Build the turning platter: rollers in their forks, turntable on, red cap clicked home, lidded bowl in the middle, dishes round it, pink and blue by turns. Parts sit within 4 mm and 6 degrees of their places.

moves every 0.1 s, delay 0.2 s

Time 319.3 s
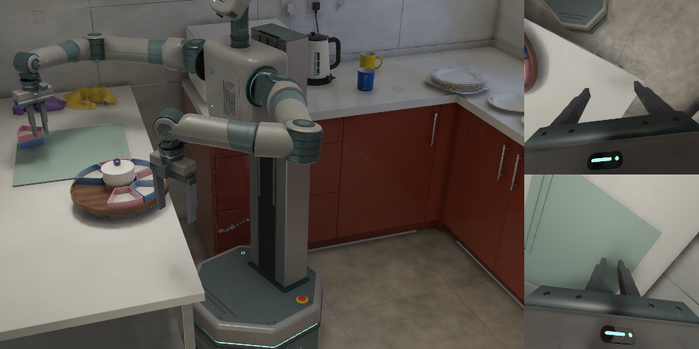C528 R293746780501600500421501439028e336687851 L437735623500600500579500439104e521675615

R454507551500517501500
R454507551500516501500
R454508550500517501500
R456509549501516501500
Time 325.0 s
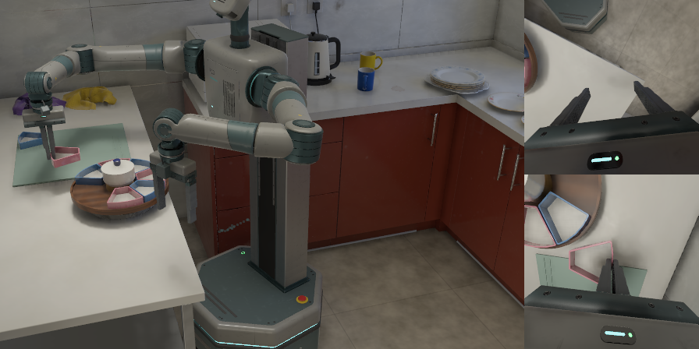C528 R319747731500600500404500471004e331687817 L437735623500600500579500439104e521675615

R540497445
R539498447499498500500
R536501452
R527505464
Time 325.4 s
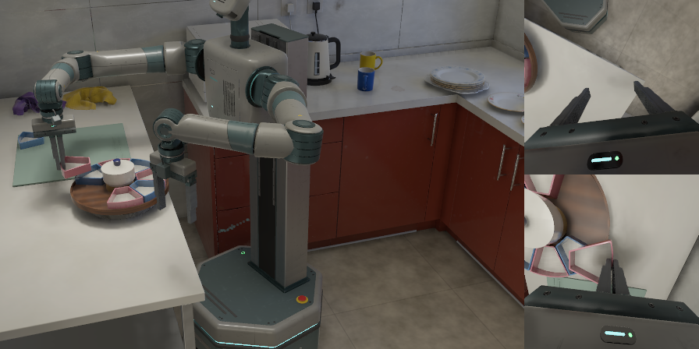C528 R331747714500600501405500469004e332687798 L437735623500600500579500439104e521675615

R518509477500499499500
R509507489
hold
R501500500
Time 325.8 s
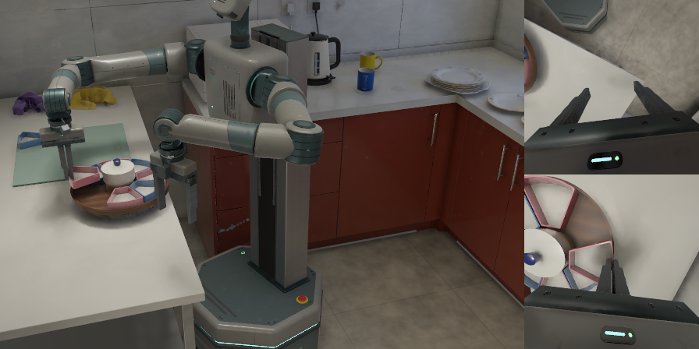C528 R341749699500600501405500468004e336688784 L437735623500600500579500439104e521675615

hold
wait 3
R500499503
hold
R500499503
